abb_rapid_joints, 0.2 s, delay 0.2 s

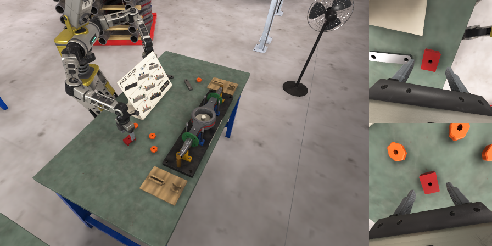R joints 85 68 -102 55 -82 76 -68, 446 -576 889, 0 0 -100, 82 -58 0, 78. L joints 98 33 -117 96 -85 67 -52, 455 144 891, 0 0 -100, -92 39 0, 79. Torso joints 427. Base. Camera 847 -1406 1933, -5 67 -74, 100 8 1
T_ROB_R: MoveAbsJ [85.5,68.1,-101.9,55.5,-82.1,75.8,-68.2], vmax, fine, tool0;
T_ROB_R: g_MoveTo 78.3;
T_ROB_L: MoveAbsJ [98.4,32.6,-116.8,96.4,-84.9,67.0,-52.2], vmax, fine, tool0;
T_ROB_L: g_MoveTo 79.0;
Set_torso [426.7];
Set_base [0.0,0.0,0.0];

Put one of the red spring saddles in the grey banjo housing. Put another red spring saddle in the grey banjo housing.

T_ROB_R: MoveAbsJ [81.8,66.9,-101.9,54.0,-80.9,72.3,-69.6], vmax, fine, tool0;
T_ROB_L: MoveAbsJ [95.4,31.6,-117.9,94.3,-87.1,64.9,-52.2], vmax, fine, tool0;
